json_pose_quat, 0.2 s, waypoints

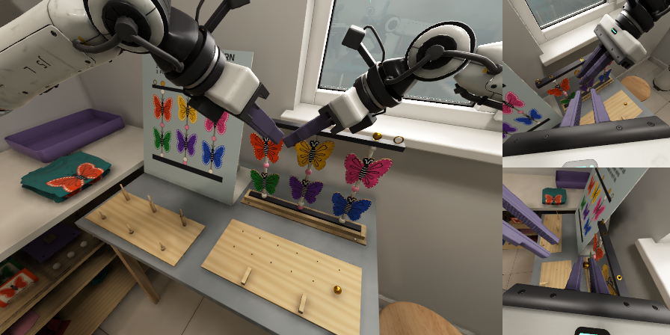R 567 40 1027, 28 65 -71, 91 -40 -1, 16. L 496 80 1072, 56 -41 -72, -59 -80 0, 23. Base. Camera 154 23 1252, 77 21 -60, 26 -96 0
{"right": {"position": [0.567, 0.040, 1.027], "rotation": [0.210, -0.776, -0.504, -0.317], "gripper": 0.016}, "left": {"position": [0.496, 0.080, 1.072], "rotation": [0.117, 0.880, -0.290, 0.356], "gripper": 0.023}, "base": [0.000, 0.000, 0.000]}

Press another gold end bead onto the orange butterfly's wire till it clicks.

{"right": {"position": [0.594, 0.065, 1.059], "rotation": [0.208, -0.775, -0.503, -0.320], "gripper": 0.000}, "left": {"rotation": [0.118, 0.880, -0.291, 0.356]}}
